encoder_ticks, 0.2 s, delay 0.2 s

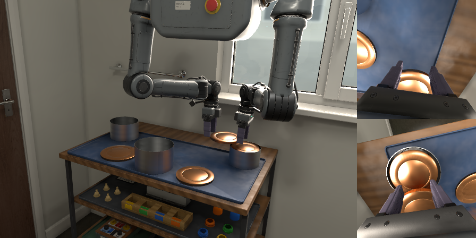R joints -13 3 -22 102 -26 -88 -42, 304 -74 123, -1 5 -100, -100 -2 0, 62. L joints -13 5 -31 103 13 -88 -71, 301 79 123, -1 -4 -100, 100 2 -1, 62. Torso joints 703. Base. Camera -905 -394 576, 84 45 -29, 48 -88 3
1903,2084,1794,3206,1749,1050,1565,62,1895,2105,1698,3222,2193,1046,1245,62,703,0,0,2048

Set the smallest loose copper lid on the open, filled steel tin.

1843,2028,1995,3257,1668,1043,1433,62,1978,2060,1567,3138,2220,1048,1344,62,703,0,0,2048
